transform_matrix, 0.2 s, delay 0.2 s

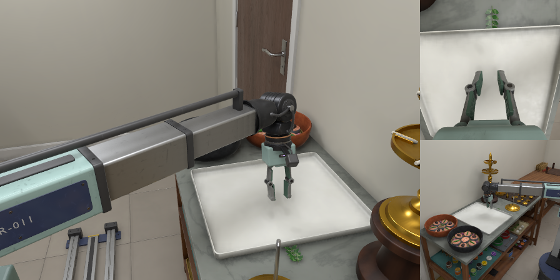R 343 -695 87, -23 0 -97, 1 100 0, 31. Base. Camera -326 -384 647, 86 -17 -48, -21 -98 -3
matrix: -0.973 0.006 -0.231 0.343 0.006 1.000 0.001 -0.695 0.231 0.000 -0.973 0.087; gripper: 0.031
base: 0.000 0.000 0.000

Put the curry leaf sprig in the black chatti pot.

matrix: -0.953 0.010 -0.303 0.312 0.010 1.000 0.002 -0.692 0.303 -0.001 -0.953 0.081; gripper: 0.044
